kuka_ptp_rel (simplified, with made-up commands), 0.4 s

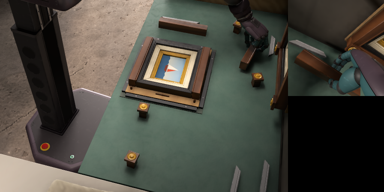R joints -5 84 34 50 91 -35 -101, 762 201 56, 2 0 -100, 99 -14 2, 25, tips 15 27 124, 24 67 125, 7 67 125, -10 40 61, -21 40 55. Torso joints 852. Base. Camera 787 -996 1043, -25 61 -75, 93 38 0

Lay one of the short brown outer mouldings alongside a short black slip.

PTP_REL {A1 -1.66, A2 -10.72, A3 -3.38, A4 17.66, A5 -1.42, A6 -11.86, A7 27.42}
GRIP(10.0)
SET_ring({ring_x 0.1, ring_y 0.9, ring_z -3.9})
SET_little({little_x -0.3, little_y 1.4, little_z -2.5})
